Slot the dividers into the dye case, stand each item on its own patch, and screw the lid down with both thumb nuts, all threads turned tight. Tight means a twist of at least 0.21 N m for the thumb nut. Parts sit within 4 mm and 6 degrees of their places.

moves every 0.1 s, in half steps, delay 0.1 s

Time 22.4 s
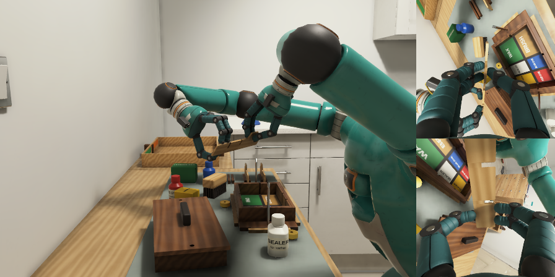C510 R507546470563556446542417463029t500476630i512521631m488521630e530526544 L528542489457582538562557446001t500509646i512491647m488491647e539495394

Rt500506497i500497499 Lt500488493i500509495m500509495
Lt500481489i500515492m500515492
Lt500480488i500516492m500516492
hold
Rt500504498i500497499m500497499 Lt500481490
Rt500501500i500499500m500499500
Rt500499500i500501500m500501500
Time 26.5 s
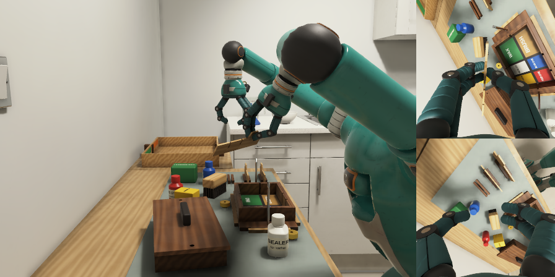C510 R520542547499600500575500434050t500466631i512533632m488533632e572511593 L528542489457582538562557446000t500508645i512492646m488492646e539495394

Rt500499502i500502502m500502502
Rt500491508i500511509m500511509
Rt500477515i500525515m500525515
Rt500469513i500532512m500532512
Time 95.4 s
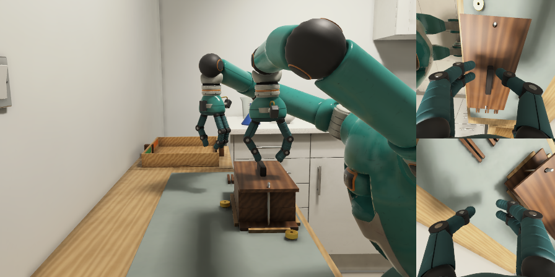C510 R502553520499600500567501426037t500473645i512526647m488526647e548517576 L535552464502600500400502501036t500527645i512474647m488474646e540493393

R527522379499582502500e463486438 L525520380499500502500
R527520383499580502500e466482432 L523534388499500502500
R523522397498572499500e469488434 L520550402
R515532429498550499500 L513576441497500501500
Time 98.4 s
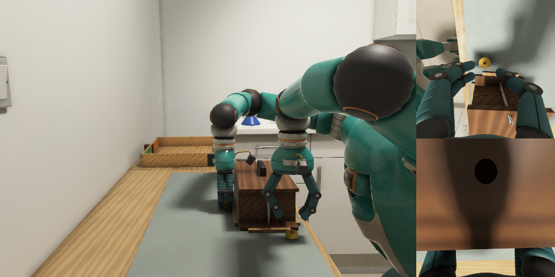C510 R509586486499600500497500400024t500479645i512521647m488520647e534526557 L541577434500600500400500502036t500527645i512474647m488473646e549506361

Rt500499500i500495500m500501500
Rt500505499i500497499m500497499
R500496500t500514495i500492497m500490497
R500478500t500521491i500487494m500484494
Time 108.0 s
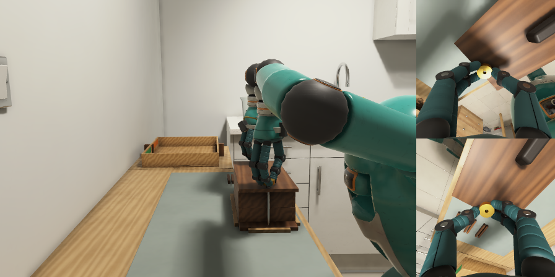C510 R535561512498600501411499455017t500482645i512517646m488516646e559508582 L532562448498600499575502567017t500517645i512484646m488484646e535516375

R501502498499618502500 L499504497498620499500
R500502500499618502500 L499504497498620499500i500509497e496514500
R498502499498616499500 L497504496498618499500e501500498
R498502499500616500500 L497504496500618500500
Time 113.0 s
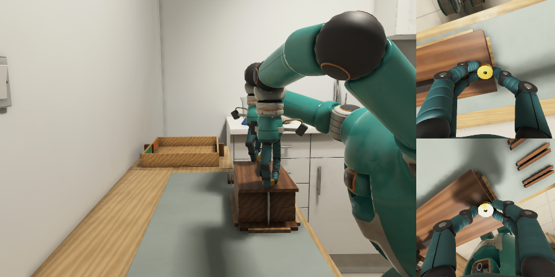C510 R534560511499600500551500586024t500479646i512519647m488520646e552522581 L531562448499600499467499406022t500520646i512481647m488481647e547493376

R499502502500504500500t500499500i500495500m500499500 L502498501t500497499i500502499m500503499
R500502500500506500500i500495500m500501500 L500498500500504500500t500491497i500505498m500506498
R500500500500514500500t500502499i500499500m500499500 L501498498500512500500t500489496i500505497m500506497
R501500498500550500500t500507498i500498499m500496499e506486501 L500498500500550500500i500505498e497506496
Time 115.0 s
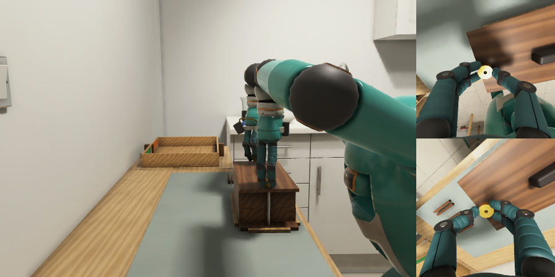C510 R534561511499600500437500422017t500481645i512514646m488517646e557510582 L532562448499600500543501590017t500519646i512484647m488484647e538511374

R498500504501618503500 L499498497498616499500
R498500504500616500500 L499500497499614502500
R498500504500616500500e509486500 L498500499499614502500e492520503
R500500504500616500500 L498498499498616499500
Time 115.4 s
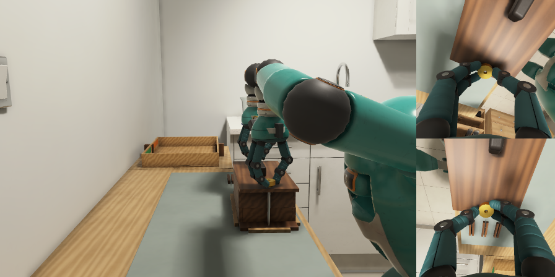C510 R534561511499600500400499497017t500481645i512514646m488517646e559507581 L532562448498600500596501528017t500519646i512484647m488484647e535516374

R500500504499618502500 L498498499498616499500
R500500504500618500500e510484498 L498500499497616501500e491520504
R500500504502618501500 L498500499499614502500e499502502
R503500504502616501500 L498498499500614500500e502498496
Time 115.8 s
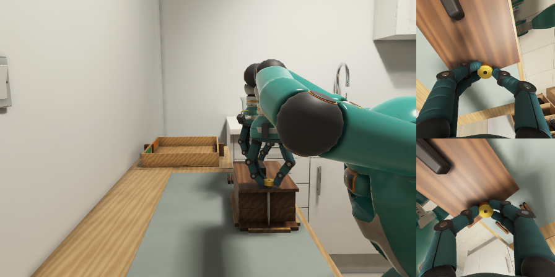C510 R534561511499600500425499566017t500481645i512514646m488516646e560504581 L532562448499600500589501455017t500518646i512484647m488484647e534520375

R503500504500608500500 L498498499498608499500
R503500504500570500500 L498500499498568499500e496508503
L499500502500524500500
Ri500492497 L500498500499504502500
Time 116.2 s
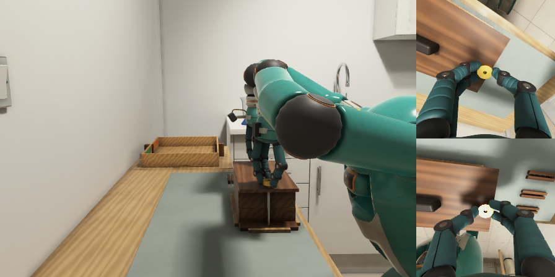C510 R534561511498600500489500599017t500481645i512514646m488516646e562501580 L532562447499600500538500407017t500518645i512484647m488484647e533522376

hold
Rt500509497i500494498m500494498 L499498502500500500500t500490497i500506498m500508497
R503498504500502500500t500503499i500498499m500498499 L500498500500502500500t500497499i500502499m500503499
Rt500499500i500501500m500501500 Lt500501500i500499500m500499500
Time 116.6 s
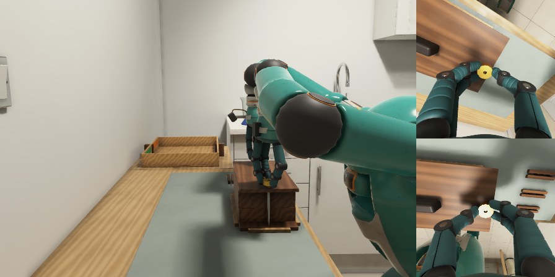C510 R534561511498600500490500599018t500481645i512514646m488516646e562501580 L532562447499600499537500407017t500519646i512484647m488484647e533521376

R504498502501492498500t500498500i500502500m500502500 L500496500500492500500t500502500i500498500m500498500
R502498501503474499500t500498500i500504500m500504500 L500496500500476500500t500503500i500497500m500497500
R502498501503438499500t500498500 L500498500500440500500t500504500i500496500m500496500
R502498501500404500500 L500498500500406500500i500495500m500496500e508478497
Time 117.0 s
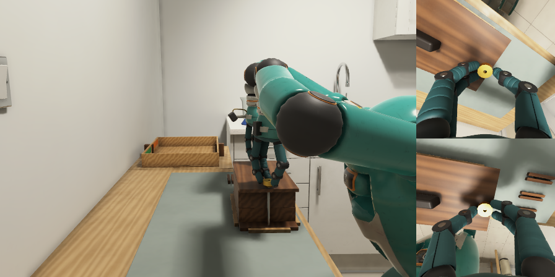C510 R534560511499600501483499598023t500477646i512516646m488518646e562501580 L532561447499600499543500410022t500521646i512481647m488481647e533521376

R500498500501388498500t500499499 L500498500502388501500t500501500i500497500
R500500500501384498500t500500499i500502500e495510502 L500498500502386501500
R500500500501384498500t500501500i500503500 L500500500500386500500
R500500500501384498500m500501500 L500500500500386500500m500500499e511474497
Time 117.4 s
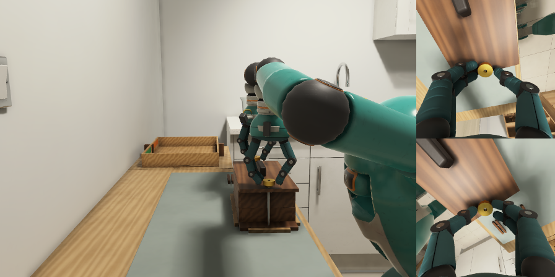C510 R534560512499600501413498550027t500476645i512519646m488521646e560504581 L531561447499600499597501474029t500523646i512477647m488478647e535516375

R500500500501384498500i500502500 L499500502502386501500
R500500500500384500500i500502500 L500500500502386501500
R500500500500384500500e496510503 L500500500500384500500e511476497
R500500500501384498500 L500500500500384500500
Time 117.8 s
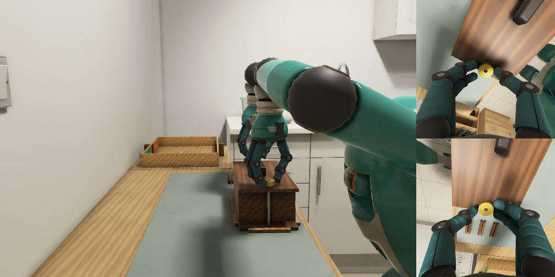C510 R534560512498600501406498467027t500477645i512522646m488522646e559507581 L531561447499600499584501555028t500523646i512477647m488478646e537512374

R500500500501384498500 L500500500502386501500
R500502500501384498500e493512501 L500500500502386501500e513478498
R500500500501384498500 L500498500500384500500
R500498500500384500500 L500500500500384500500
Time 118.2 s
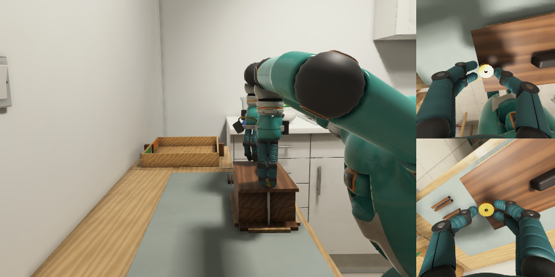C510 R534560512499600501453500412028t500477645i512522646m488522646e557510582 L531561448499600500525501597028t500523646i512477647m488478646e540507374

R500500500500384500500e493512501 L500500500502386501500e515476501
R500500500501384498500 L500500500502386501500
R500500500501384498500 L500500500500386500500
R500500500500384500500e494512499 L500500500500386500500
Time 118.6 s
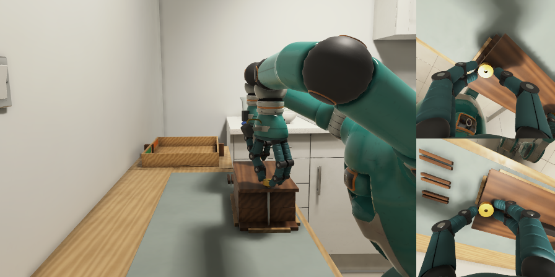C510 R534560512499600501536501407028t500477645i512522646m488522646e556513582 L531561448499600500444499583028t500523646i512477647m488478646e542502374

R500500500500384500500 L500500500500384500500
R500500500500384500500 L502500501502384501500e517474502
R500502500501384498500e492514498 L500500500502386501500
R500500500502384501500 L500498500500386500500e508488502
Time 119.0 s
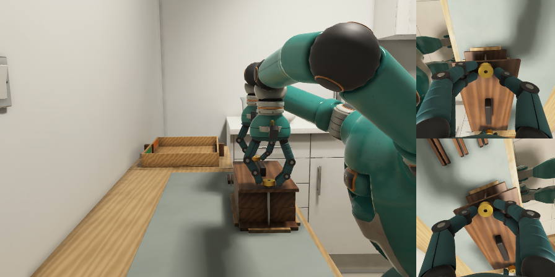C510 R534560512499600500594501466028t500477645i512522646m488522646e554516582 L532561448499600499401499512028t500523646i512477647m488478646e545497375

R501500498500384500500 L500500500500386500500
R500500500501384498500 L500502500500386500500e502496501
R500500500501386498500 L500498500502386501500e498502499
R500500500500392500500 L500500500502392501500
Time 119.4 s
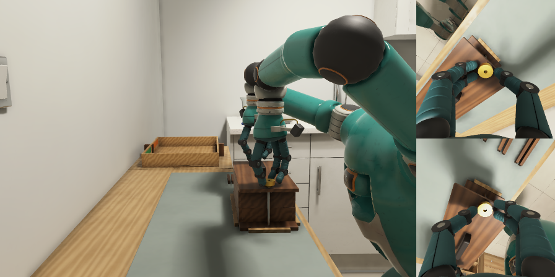C510 R534560512499600501582501557028t500477645i512522646m488522646e553519582 L532561448499600499432499427028t500523646i512477647m488478646e546495375

R500500500500432500500 L500502500500432500500
R500500500500474500500 L500500500500476500500
L500498500500496500500
hold
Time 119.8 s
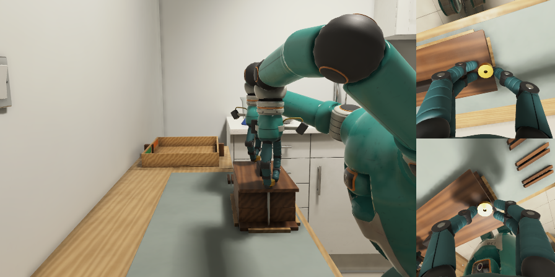C510 R534560512499600500552500586028t500477645i512522646m488522646e551522581 L531561448499600499467499406028t500523646i512477647m488478646e546494375

Rt500504500i500497500m500497500 L500500500t500495499i500505499m500504500
R498502499500504500500t500505500i500496500m500496500 L500502500500502500500t500494499i500506499
Rt500501500i500496500 L499502497500504500500t500494500i500505500m500504500
R497502501500504500500t500499500i500496501m500496501 L501502498500506500500t500501500i500504500m500504500
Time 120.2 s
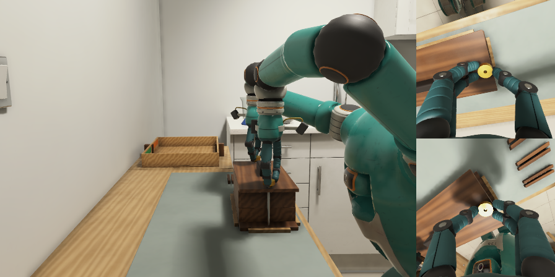C510 R534560511499600500553500585023t500479646i512520646m488519646e551522581 L532561447499600499466499406021t500520645i512482646m488481646e546494375

R499502502500506500500i500496501m500496501 L500502500500506500500t500501500i500499500m500501500
R500502500500506500500i500495500m500501500 Lt500495498i500503499m500503499
R500502500500512500500i500494500 L500502500500512500500t500489496i500505498m500505498
R498502499500550500500i500497500e506486501 L500502500500550500500i500507498m500506498
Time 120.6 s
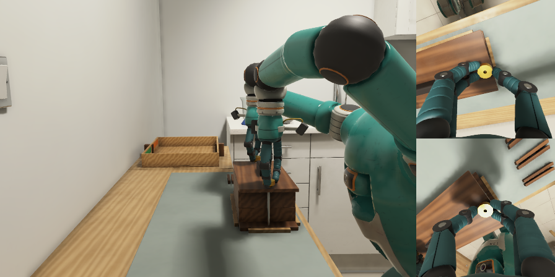C510 R534561511499600501556500583022t500478646i512515647m488518647e551522581 L531561447499600499463499407020t500519645i512483646m488482646e546495375

R500500500499592502500t500505498i500496498m500494498 L500502500500592500500t500491497m500506498
R501500498499612502500t500509497i500494497m500491498 L500500500498610499500
R502500496500616500500t500512496i500492496m500489497e507484499 L502500501498616499500t500490497i500506498m500507498e488520498
R499500497500616500500t500512496i500491496m500489497 L502502501500616500500i500507498
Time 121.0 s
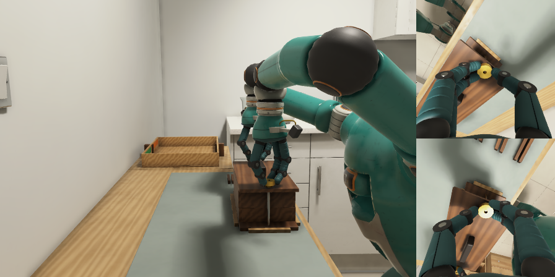C510 R534561512499600501595501531018t500480645i512514646m488517646e553519582 L531561447499600499414499449018t500518645i512484646m488483646e544499374

R499500497499616502500i500490496 L503500499500616500500t500488496m500508498
R499498497499616502500e509482500 L501500498498614499500t500487495i500507497m500508497e489516499
R499498497499616502500 L501502498498616499500
R499500497499616502500 L501502498500616500500
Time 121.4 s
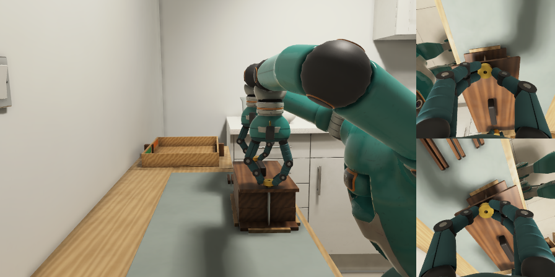C510 R534561512499600501586502448017t500481645i512514646m488517647e554516582 L531561447499600499405499531017t500519645i512485646m488484646e542503374

R498500499499618502500e508482497 L501500498498616499500
R496500498499618502500 L501500498498614499500
R496500498499616502500 L501502498498614499500e491518500
R496500500499616502500 L502502496498616499500
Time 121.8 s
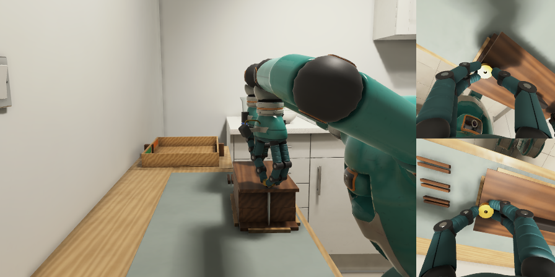C510 R534561511499600501517501401017t500481645i512513646m488516646e556512582 L531562448499600500461500592017t500519645i512485646m488484646e539508374

R496500500499618502500 L502500496498616499500
R496500500500618500500e507484499 L502500496498616499500e491520500
R496500503500616500500 L500502496498616499500
R496500503501618503500 L500500496500616500500
